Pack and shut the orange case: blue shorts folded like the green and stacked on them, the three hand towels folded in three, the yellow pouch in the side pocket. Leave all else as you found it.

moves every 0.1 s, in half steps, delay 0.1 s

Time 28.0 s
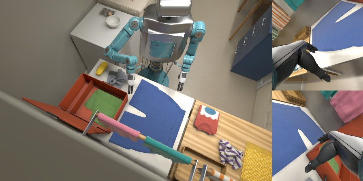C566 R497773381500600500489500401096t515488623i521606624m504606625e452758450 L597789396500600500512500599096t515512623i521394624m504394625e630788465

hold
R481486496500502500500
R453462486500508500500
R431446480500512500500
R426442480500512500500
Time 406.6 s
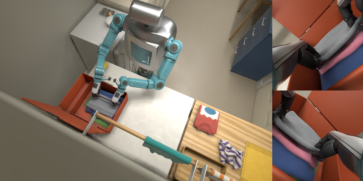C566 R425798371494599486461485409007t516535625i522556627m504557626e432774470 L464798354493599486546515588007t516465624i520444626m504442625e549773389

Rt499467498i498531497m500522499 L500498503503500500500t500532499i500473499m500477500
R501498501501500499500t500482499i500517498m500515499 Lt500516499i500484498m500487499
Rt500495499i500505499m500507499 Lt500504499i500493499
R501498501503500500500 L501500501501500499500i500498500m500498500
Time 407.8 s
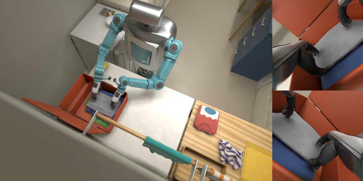C566 R425797373496599489461488409065t515507624i521587625m504587625e431773470 L464797355495599490546511588065t515493624i521413625m504413625e548773389

R501496501 L501496501501500499500
R501496501503500500500 L501496501
R500496503 L500496503503500500500
R500496503501500499500 L500496503
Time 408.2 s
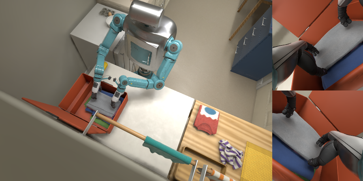C566 R426796373496599491460490409065t515507624i521587625m504587625e431773469 L464797356495599491546510588065t515493624i521413625m504413625e548773389

R500496503501500499500 L500496503501500499500
R501492501 L501492501501500499500
R500472500e488486492 L500472500
R499450499 L498450496
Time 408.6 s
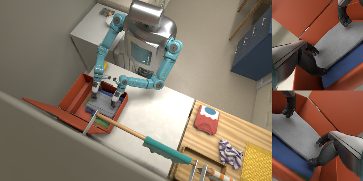C566 R426795374496600492460491409065t515507624i521587625m504587625e430772469 L465795356496600492546509588065t515493624i521413625m504413625e547772389

R499436499 L498436496
R500436497 L498436496
R500430494497500500500 L497430494496500502500
R498424493493500502500 L496424493492500503500
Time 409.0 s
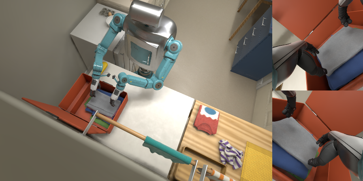C566 R425782373496600491460490409065t515507624i521587625m504587625e427767464 L464782355496600492546509588065t515493624i521413625m504413625e543767386

R497420494490500505500 L497420492490500505500e485468478
R497420494489500506500 L497420492490500505500e490458466
R496420493490500505500 L497420492490500505500e496446458
R497426492492500503500 L497426492490500505500e497442456
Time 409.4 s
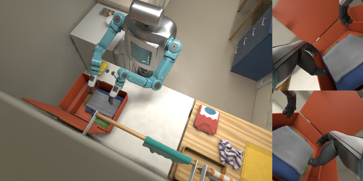C566 R425766372493598484461483410065t515507624i521587625m504587625e425762460 L463766354492599485546517587065t515493624i521413625m504413625e541759379

R498452496494500503500 L497452494e499460472
R501482499 L499482499499500501500
hold
hold
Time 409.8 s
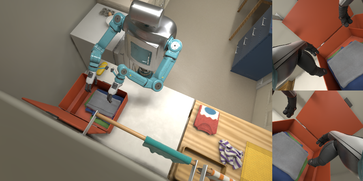C566 R424757371492598481461479410065t515507624i521587625m504587625e424759458 L463758353491598482545521587065t515493624i521413625m504413625e541754376

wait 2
B500501500
B500506501
R500500500 B499515502
B499525504
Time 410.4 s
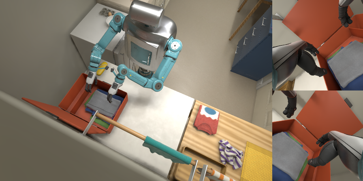C566 R426758370492598481461479410065t515507624i521587625m504587625e427759456 L464758352491598481545521587065t515493624i521413625m504413625e544754374

B499536506
B499545507
B498552508
B498558509
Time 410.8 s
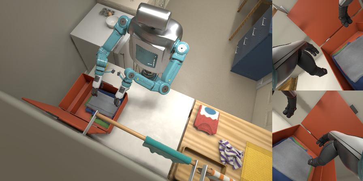C566 R442758359492598481463479409065t515507624i521587625m504587625e443759445 L481758342491598481543521588065t515493624i521413625m504413625e562754365

B498563510
B498566511
B498567511
B498566510
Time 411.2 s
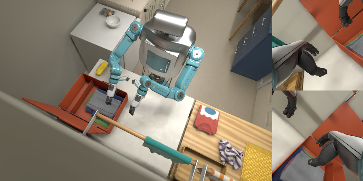C566 R470758343493598481466479408065t515507624i521587625m504587625e469759428 L509758326492598481541521589065t515493624i521413625m504413625e590754352

B498564510
B498560510
B498554509
B498547507
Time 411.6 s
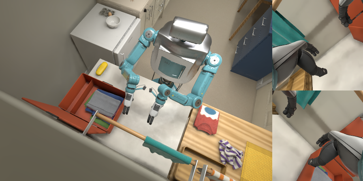C566 R498757327493598481469479407065t515507624i521587625m504587625e493759412 L538758312492598481538521590065t515493624i521413625m504413625e616754340

B499539506
B499529505
B499519503
B500509501
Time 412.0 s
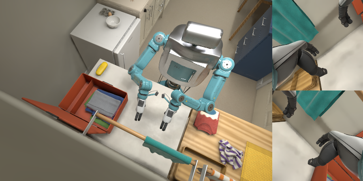C566 R514757318493598481470479407065t515507624i521587625m504587625e506759405 L554758304492598481536521591065t515493624i521413625m504413625e630754335

hold
hold
hold
hold
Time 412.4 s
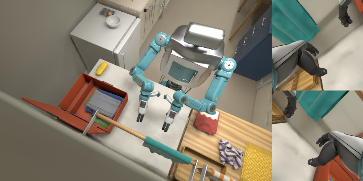C566 R515758318494598480470479407065t515507624i521587625m504587625e506759405 L555758303492598481536521591065t515493624i521413625m504413625e630754334

hold
hold
hold
R500510500e506514497 L500510500e490522510
R499526499e512536493 L499528499e478554523
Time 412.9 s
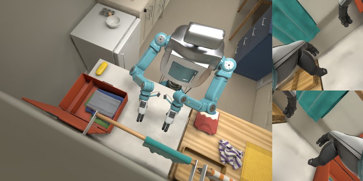C566 R515758318493598480470479407065t515507624i521587625m504587625e507760405 L555758303492598481536521591065t515493624i521413625m504413625e630755335

R500544497e514556491 L499546499e470578532
R499550499e512562490 L500550497e470582532
R500544500e511560488 L500544500e468578531
R501530501e509550484 L501530501e464564530
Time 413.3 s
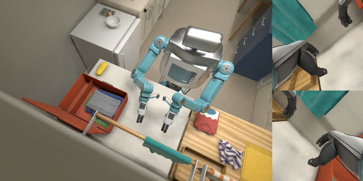C566 R515767318494598480470479407065t515507624i521587625m504587625e509772403 L555767303492598481536520591065t515493624i521413625m504413625e624772342

R501512501e509528487 L501510501e470540529
Re508508494 L501500501e482514519
hold
hold
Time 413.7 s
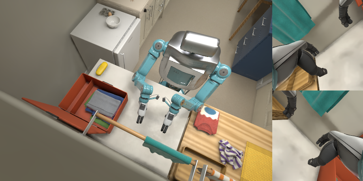C566 R515769318494598480470479407065t515507624i521587625m504587625e511776401 L555769303492598481536521591065t515493624i521413625m504413625e620776346

R500502500
hold
R503498500496498504500t500495500i500504500m500505500 L503498500494504500500t500505500i500495500m500495500
R510494495489492512500t500493500i500507500m500508500 L507494496484508499500t500507500i500493500m500492500e530502479
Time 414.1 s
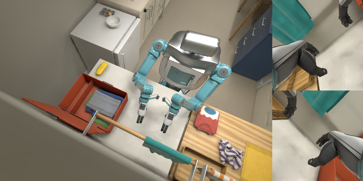C566 R515769318493598480470479407066t515507624i521587625m504587625e511776401 L555769303492598480537521591065t515493624i521413625m504413625e621777345

R514492494484488518500t500493500 L511490491476512499500m500493500e546502472
R514490491482488519500 L514488488473514499500
R515490492482488519500 L512490490473516499500
R515492492482488519500 L512490490473516499500e546508483
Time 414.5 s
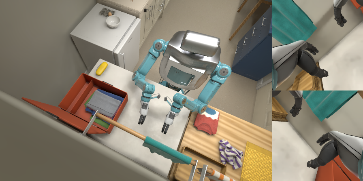C566 R517767316484593469481466408080t515499624i521594625m504594625e510778405 L557767301490593465544536582079t515500624i521406625m504406625e630778341

R515492492481486520500 L514490488473516499500e556498473
R514492491481486520500 L515488490473514499500e557494471
R512492493482486519500 L515490490473514499500e549504486
R512492493482488519500 L514490488473516499500e542512499
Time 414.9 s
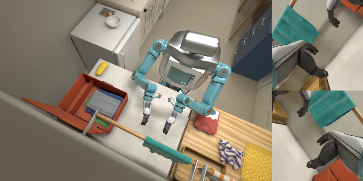C566 R520765314474585455496452412080t515499624i521594625m504595625e509781409 L560764298486585449553550569079t515500624i521406625m504406625e640778336

R514492494482488519500 L514492488474516498500
R515492492482488519500 L514490488473514499500
R512492493482488519500 L514490488473514499500
R512494493482486519500 L514490488473514499500
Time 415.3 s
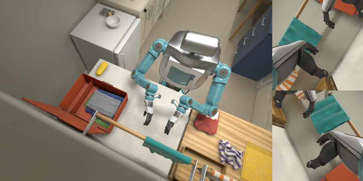C566 R523762312468575442510442419080t515499624i521594625m504595625e508783412 L563762295480574435560561552079t515500624i521406625m504406625e650780336

R514492491481486518500 L515492487473514499500
R514492491479488519500 L514492488473516499500
R512494493481488520500 L514490488473516499500
R512494493482486519500 L515490487473514499500
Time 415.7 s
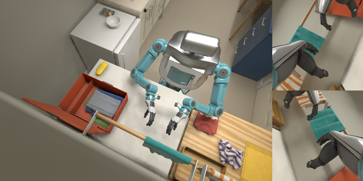C566 R525760310464561429526434430080t515499624i521594625m504595625e507784416 L565759292473560425565569532079t515500624i521406625m504406625e661779335

R511494491482486519500 L514492485473514499500
R511494488482488519500 L512492484473514499500
R509492487482488519500 L514492483473516499500
R509492487482488519500 L514492483473516499500
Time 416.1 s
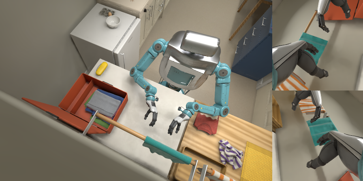C566 R528758307463546419541430441080t515499624i521594625m504595625e506784419 L568757289465545417567573511079t515500624i521406625m504406625e671778336

R509494487482486519500 L512490481472514498500
R509494487481486520500 L512492481473514499500
R508492486481488520500 L513490480473516499500
R509492484482488519500 L513492480473516499500
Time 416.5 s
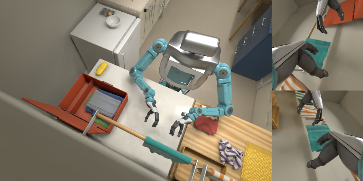C566 R530756304466530411556431455080t515499624i521594625m504595625e505784419 L570754285456528415568573490079t515500624i521406625m504406625e677777337

R509492484482488519500 L512490481473514499500
R508492486482486519500 L511492480473514499500
R508494486482486519500 L511490480473514499500
R508494486482488519500 L513492480473514499500
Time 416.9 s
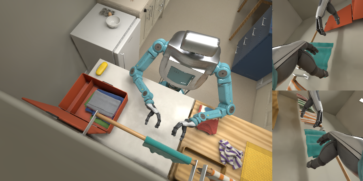C566 R532754301471514405569435470080t515499624i521594625m504595625e505784418 L572751281447512416566568469079t515500624i521406625m504406625e678780340

R508494486482488519500 L512492481473514499500
R508492486482488519500 L511492480473516499500
R508492486481486520500 L511492480472516498500
R508492486481486520500 L512490478473514499500e466510504
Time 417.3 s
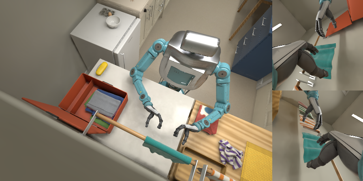C566 R534752298479498402580442484080t515499624i521594625m504595625e507783415 L574749277439496421562560449079t515500624i521406625m504406625e673785344

R507492484482488519500 L512490478473514499500e467504494
R508492483482488519500 L512490478473514499500e471494487
R507494487486490515500 L509492484479512499500e481492485
hold
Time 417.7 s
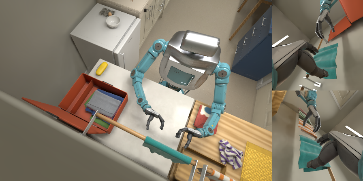C566 R536750294490483402588453499080t515499624i521594625m504595625e508781411 L577747273431482430556548432079t515500624i521406625m504406625e667785342

L501500499
hold
hold
L500500500t502490501
Lt503475501
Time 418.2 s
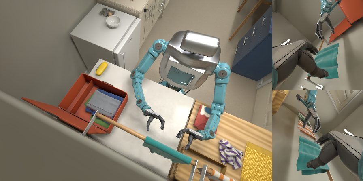C566 R536749294491481402589454501080t515499624i521594625m504595625e508781410 L577746273430480432555546430079t515500624i521406625m504406625e667785341

Lt502479502
Lt502480500
Lt502481499
Lt502486499
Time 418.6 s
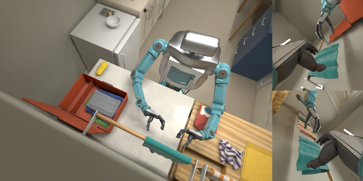C566 R536749294491481402589454501080t515499624i521594625m504595625e508781410 L577746273430480431555546430055t518476626i521406625m504406625e667785341

hold
hold
Lt500499500
hold
hold
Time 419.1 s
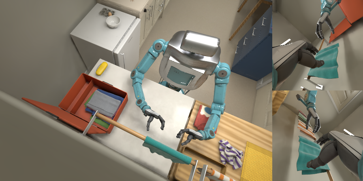C566 R536749294491481402589454501080t515499624i521594625m504595625e508781410 L577746273430480431555546431043t519464625i521406625m504406625e667785341

Rt502516500
Rt503526501
Rt502522501
Rt502518500
Rt502517499
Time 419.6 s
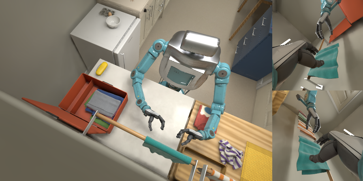C566 R536749294491481402589454501056t518523625i521594625m504595625e508781410 L577746273430480431555546431043t519464625i521406625m504406625e667785341

hold
hold
hold
hold
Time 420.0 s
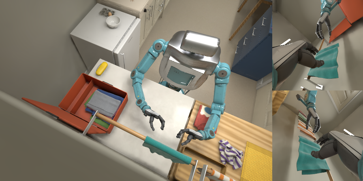C566 R536749294491481402589454501043t520536624i521594625m504595625e508781410 L577746273430480431555546431043t519464625i521406625m504406625e667785341

R482500484 L501500479
R465498470 L501502458
R456498462 L504504446
R456500465 L502504448
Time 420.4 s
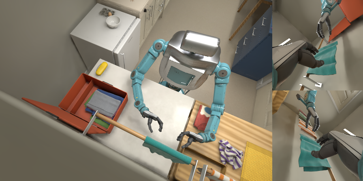C566 R530749289491481402589454501043t520536624i521594625m504595625e508778406 L577747266430480432555546430043t519464625i521406625m504406625e664782338

R458498466 L502502448
R461498466500500500500 L501504449
R471500467 L496502458
R482500469 L489500468
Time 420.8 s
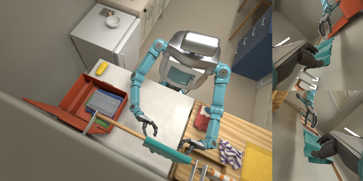C566 R523749282491481402589454501043t520536624i521594625m504595625e508773400 L577747256430480432555546430043t519464625i521406625m504406625e658776332

R488498472 L486498474
R488498472 L486498474
R488500472 L486498474
R488500472 L486500474
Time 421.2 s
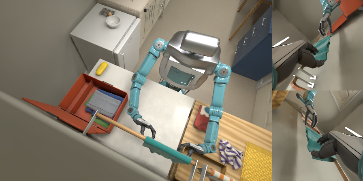C566 R520749276491481402589454501043t520536624i521594625m504595625e511768393 L574747250430480432555546430043t519464625i521406625m504406625e652771329

R488498472 L486500474
R489498473 L485498475
R498496482500498500500 L487496485500502500500
R507494490499498501500 L487494499497504500500
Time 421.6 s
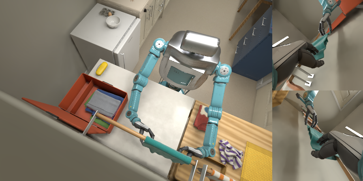C566 R518748271492480402589454502043t520536624i521594625m504595625e514761387 L572746246429480432554546430043t519464625i521406625m504406625e646764325

R514492494499496501500 L486492506
R514492494497496500500 L488492507499504501500
R514492494497496500500 L488492507499504501500
R514492494499496501500 L486492506497504500500
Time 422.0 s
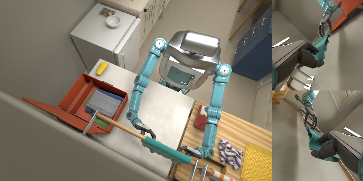C566 R521747270495479402589455505043t520536624i521594625m504595625e517759384 L569745247428478434552545428043t519464625i521406625m504406625e644762325

R514492494499496501500 L486492506497504500500
R514492497499496501500 L489492509499506501500
R514496505496492502500 L498496514497508503500
R513498515494490503500 L503496520494510503500
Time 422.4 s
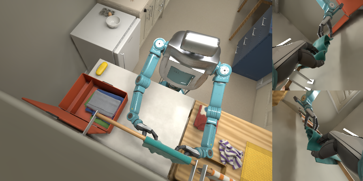C566 R524745270499477403589456509043t520536624i521594625m504595625e518756383 L567743249425477438549544425043t519464625i521406625m504406625e643761324

R512500522494488503500 L508498524493512502500
R511500524494486503500 L509500525493512502500
R514498524492486503500 L509500525494512503500
R513498521492488503500 L509500522493512504500
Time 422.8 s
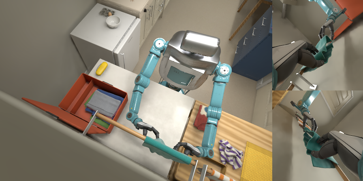C566 R527745274508472404589459519043t520536624i521594625m504595625e517758384 L568743254421473445542542419043t519464625i521406625m504406625e644762324

R513500521494488503500 L508498524493514504500
R513500521494488503500 L508498524493514504500
R514500524493486504500 L508498524493512502500
R513498521492488503500 L508498521493512502500
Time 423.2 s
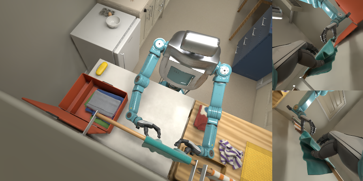C566 R530744279517468407588462529043t520536624i521594625m504595625e516758385 L570742260417468454533538414043t519464625i521406625m504406625e645762324

R507498512496492502500 L505500515
hold
hold
hold
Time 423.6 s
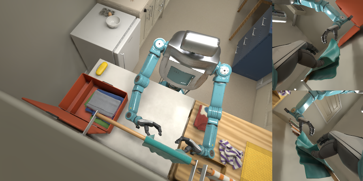C566 R532744281521467408587463533043t520536624i521594625m504595625e516758385 L570742262416467458530537412043t519464625i521406625m504406625e645762324

hold
hold
hold
hold
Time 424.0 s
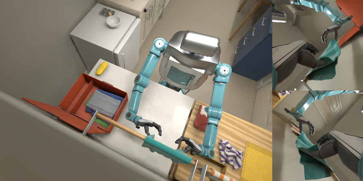C566 R532744281521467408587463533043t520536624i521594625m504595625e516758385 L570742262416467458530537412043t519464625i521406625m504406625e645762324

hold
hold
hold
hold
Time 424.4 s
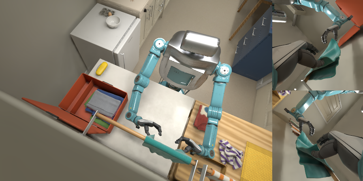C566 R532744281521467408587463533043t520536624i521594625m504595625e516758384 L570742262416467458530537412043t519464625i521406625m504406625e645762324

hold
hold
hold
hold
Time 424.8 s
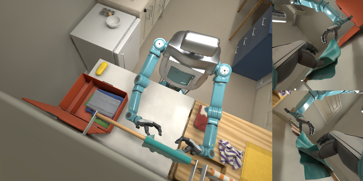C566 R532744281521467408587463533043t520536624i521594625m504595625e516758385 L570742262416467458530537412043t519464625i521406625m504406625e645762324

hold
hold
hold
hold
hold
